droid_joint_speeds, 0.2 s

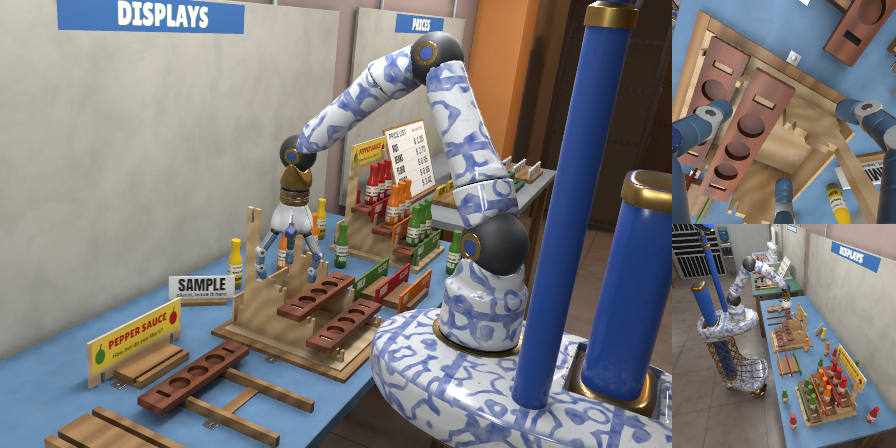R joints 32 29 30 112 -21 43 10, 487 -56 193, 2 0 -100, 100 -1 2, 98, tips 0 -57 147, 50 29 146, -50 29 147. Torso joints 593. Base. Camera -145 1007 715, 42 -85 -32, -88 -47 9

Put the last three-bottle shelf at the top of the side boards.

[-0.60, 0.14, -0.08, -0.06, -0.08, -0.07, 0.58, 0.29, 0.000, -0.007, 0.000, 0.004, 0.007, 0.000, -0.003, 0.005, 0.000, 0.000, 0.000, 0.000, 0.00]
